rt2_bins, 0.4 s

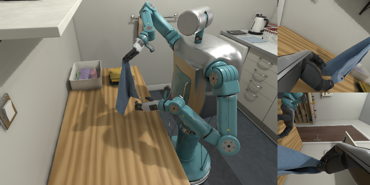R 464 -60 390, 76 2 -65, 23 93 30, 0, tips 19 40 125, 21 54 127, 4 44 125. L 399 49 181, 13 -94 -31, -95 -20 22, 47, tips 16 -16 124, 21 -78 125, 4 -78 125. Base. Camera 613 806 772, -21 -80 -56, -97 25 0

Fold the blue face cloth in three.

0 128 128 128 128 128 128 255 128 128 128 128 128 128 128 128 128 127 109 120 120 140 124 129 128 128 128 128 128 128 128 128 128 128 128 128
